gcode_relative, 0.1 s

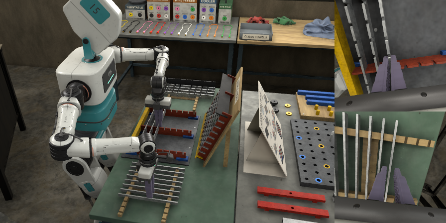R 416 -455 58, 0 0 -100, -8 -100 0, 18. L 373 31 55, -1 0 -100, 100 -7 -1, 5. Base. Camera 643 -1403 1082, -13 83 -54, 99 14 -2

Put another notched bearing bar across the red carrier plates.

T2 G91 G1 X0.0 Y-0.2 Z-4.6 A0.0 B0.0 C0.0 S0.0
